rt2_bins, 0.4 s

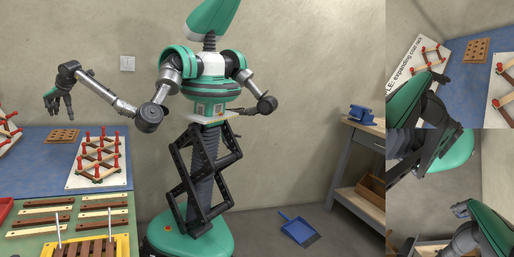R -55 -261 -18, -94 -18 -28, 29 -4 -95, 96, tips 15 -12 123, 21 106 124, 4 106 125, -13 107 122, -28 104 102. L 226 632 225, -4 -2 -100, -96 -26 4, 96, tips 15 12 123, 24 -104 125, 6 -106 125, -10 -40 66, -22 -39 59. Base. Camera -808 957 557, 64 -69 -34, -71 -70 9

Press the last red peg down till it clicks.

1 128 128 128 128 128 128 0 128 128 128 128 128 128 128 128 128 128 128 128 128 128 128 128 128 128 128 128 128 0 128 128 128 128 128 128 128 128 128 128 128 128 128 128 128 128 128 128
